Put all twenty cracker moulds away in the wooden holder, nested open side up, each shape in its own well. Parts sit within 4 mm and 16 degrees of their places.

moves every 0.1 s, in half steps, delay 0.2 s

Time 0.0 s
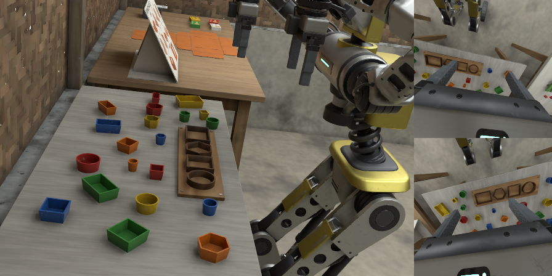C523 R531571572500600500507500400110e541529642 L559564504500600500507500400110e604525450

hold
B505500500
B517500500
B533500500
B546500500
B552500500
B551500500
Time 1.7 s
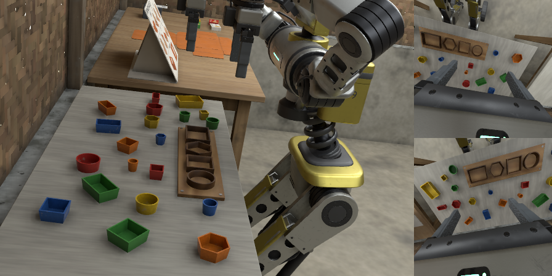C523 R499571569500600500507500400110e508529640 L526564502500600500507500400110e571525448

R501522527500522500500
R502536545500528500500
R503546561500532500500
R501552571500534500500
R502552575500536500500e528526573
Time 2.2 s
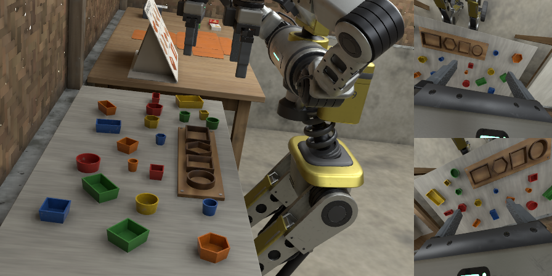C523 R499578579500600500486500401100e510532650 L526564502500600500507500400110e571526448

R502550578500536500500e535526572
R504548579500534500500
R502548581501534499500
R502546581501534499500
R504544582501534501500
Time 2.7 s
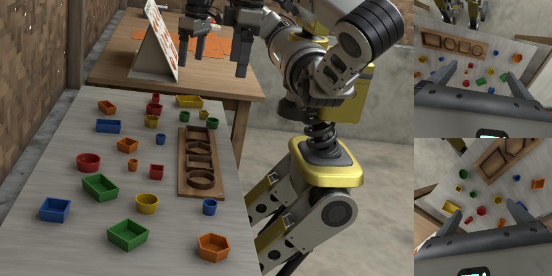C523 R500593600500600499454500411100e520541670 L526564502500600500507500400110e571526448

R504544582501534501500
R504544582500534500500
R502544581500534500500
R502544581501534499500
R504548579501534499500
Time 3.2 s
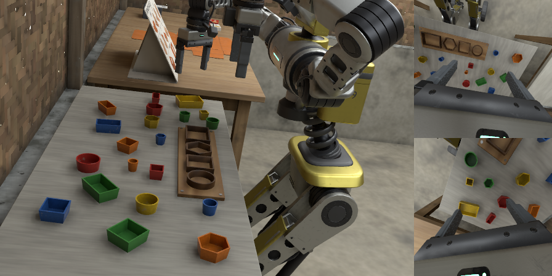C523 R501605623500600499428499431100e537556686 L526564502500600500507500400110e571526448

R504554574501534501500
R503560567501534501500
R502564548501534499500
R501562530500534500500
R500548517501526501500
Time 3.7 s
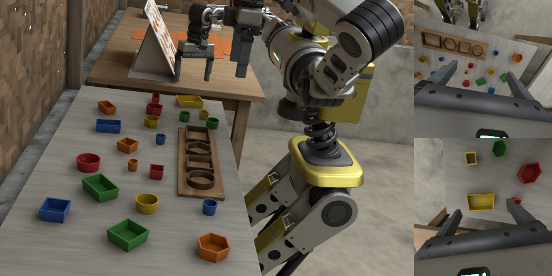C523 R503621642500600500409500458100e554567693 L526564502500600500507500400110e571526448

R501532507500518500500
R500516500500510500500
hold
hold
R500500500
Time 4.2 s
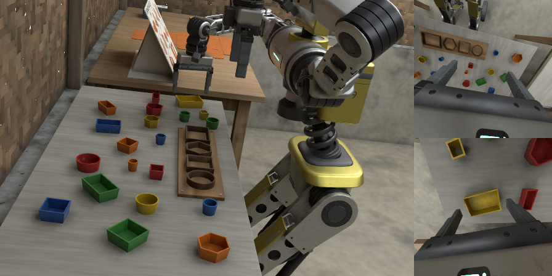C523 R503629644500600500404500473100e555568693 L526564502500600500507500400110e571525448

R500502500
R500512503500496500500
R501522504500492500500
R501528504500494500500
R499528501
R499520499
R500510500
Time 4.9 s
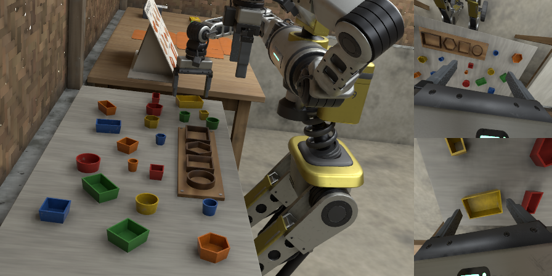C523 R503634645500600500405500469100e555569693 L526564502500600500507500400110e571525448

R500504500
hold
hold
R500500500500500500482
hold
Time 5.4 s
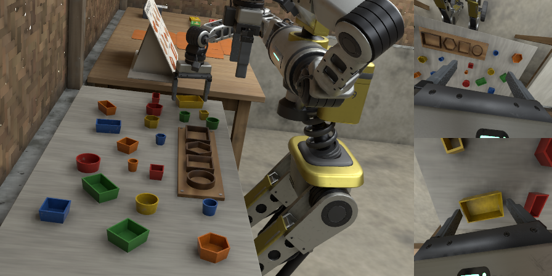C523 R503636644500600500405500469100e555569693 L526564502500600500507500400110e571525448

hold
hold
R500498500500500500496
R501490501
R501480499
R500466492
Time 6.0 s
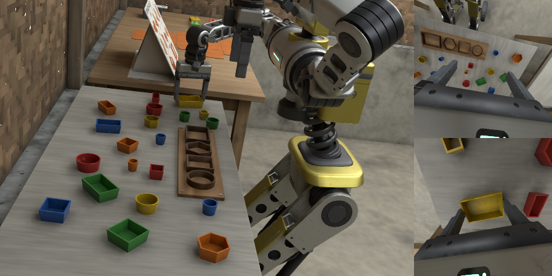C523 R503635645500600500405500469085e555569693 L526564502500600500507500400110e571525448

R502458482500498500500
R507466461500488500500
R507480441500478500500e454476486
R509490431500470500500e441470482
R510494430500464500500
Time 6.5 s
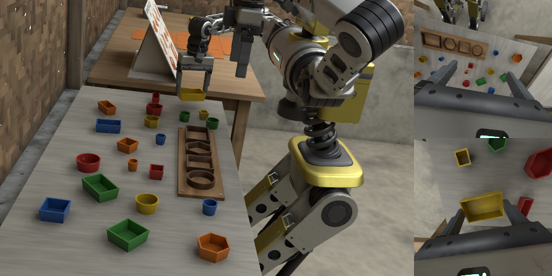C523 R504627636500600500408500461085e550566692 L526563502500600500507500400110e571525448

R510498430499462499500
R510498430499462499500
R510500430500464500500
R509500428499464501500
R510500430500462500500e431478447
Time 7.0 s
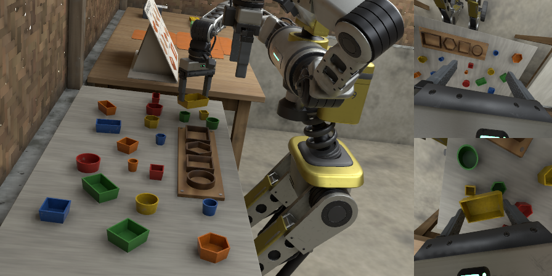C523 R506626617500600501427500431085e530559683 L526564502500600500507500400110e571526448

R510500430499462499500e435476443
R510500430499464499500
R510500430500464500500
R510500430499462501500
R509500428499462501500
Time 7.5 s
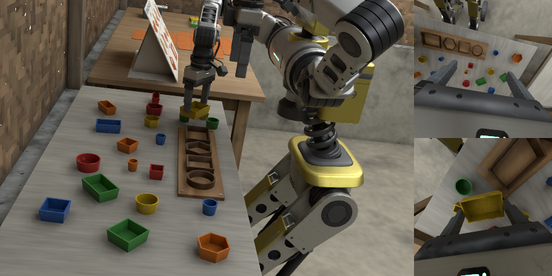C523 R509626597500600501456501410085e512554667 L526564502500600500507500400110e571525448

R509500431500464500500
R509502437500462500500e465494431
R507502446499462499500e475498441
R505502456499464499500e481502454
R505506468500472500500e485504467
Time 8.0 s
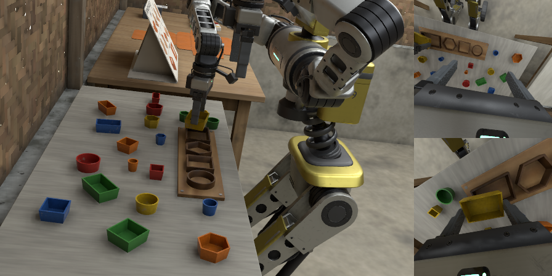C523 R511626579500600500491500400085e500552648 L526564502500600500507500400110e571525448

R503506480500480500500e492502477
R502504490499490501500
hold
R500500500500500500500
hold
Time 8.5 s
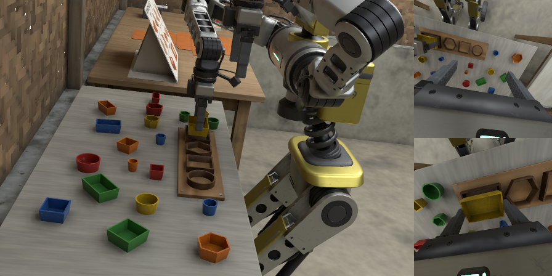C523 R512627574500600500507500400085e498553642 L526564502500600500507500400110e571525448

hold
R503504500
R506510500500502500500
R504520502
R501526501
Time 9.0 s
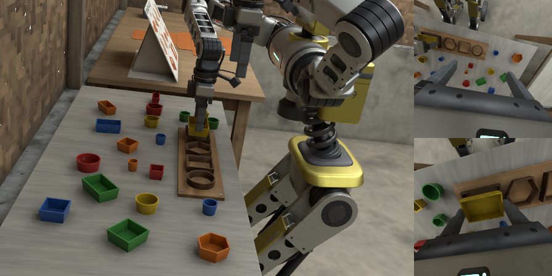C523 R512629574500600500507500400085e498554642 L526564502500600500507500400110e571525448

R500522500
R500514500
hold
R500500500500500500510
R500498500500500500505
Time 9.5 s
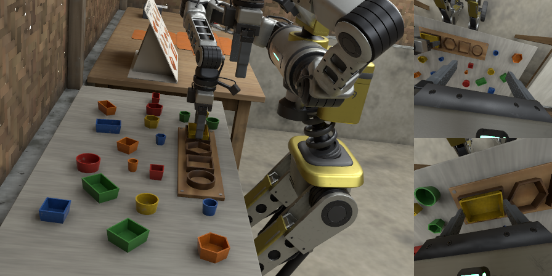C523 R512633574500600500507500400085e497556641 L526564502500600500507500400110e571525448

hold
hold
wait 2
R500496500
R500482500
R499462501
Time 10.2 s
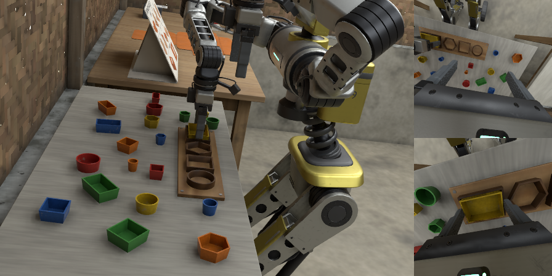C523 R513633574500600500507500400090e497556641 L526564502500600500507500400110e571525448

R494438508
R488420520
R475422538
R463438557501500499520
R452462574e545494579
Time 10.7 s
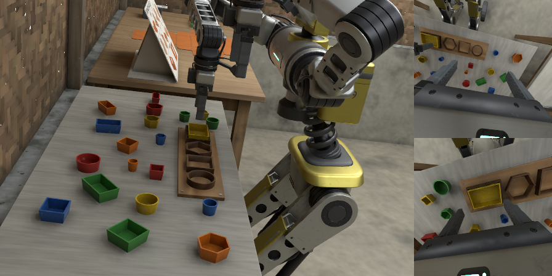C523 R509616578500600500507500400090e502548649 L526564502500600500507500400110e571525448

R446484582e548506579
R444496584
R443500585
R443502585
R443500585
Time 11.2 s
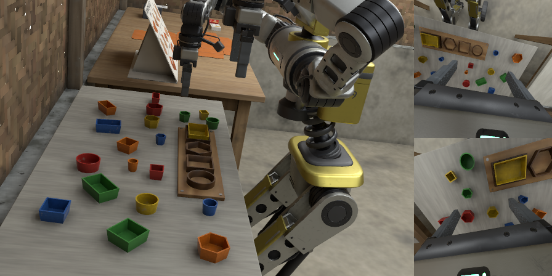C523 R495610601501600500506500400110e515551670 L526564502500600500507500400110e571526448

R446500585
R444500584e536510532
R443500585
R443500585
R444502584
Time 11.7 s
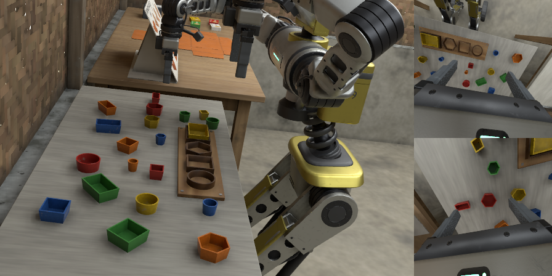C523 R480610625500600500506500400110e526556680 L526564502500600500507500400110e571526448

R444500584
R447500578
R455500568
R465500550
R477500533
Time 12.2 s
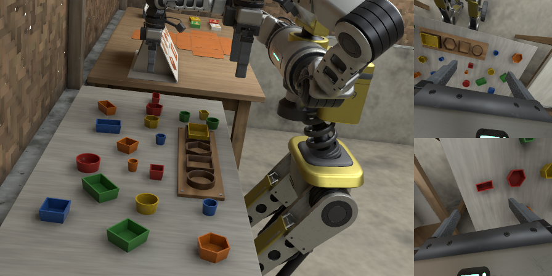C523 R466611647501600500506500400110e528558682 L526564502500600500507500400110e571526448

R488498517e497492497
hold
hold
hold
hold
